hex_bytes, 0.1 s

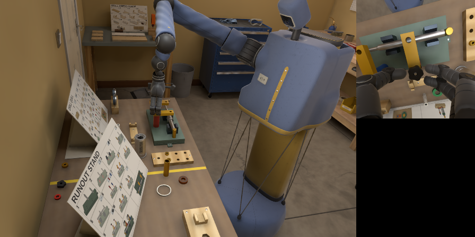R -52 715 1191, 0 100 1, -6 1 -100, 39, tips 0 -32 158, 15 29 160, -15 30 160. Base. Camera 845, 4 53 84, 100 -8 0

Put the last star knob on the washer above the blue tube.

7F48037B0800800800BF1800800800800800800800800800800800800
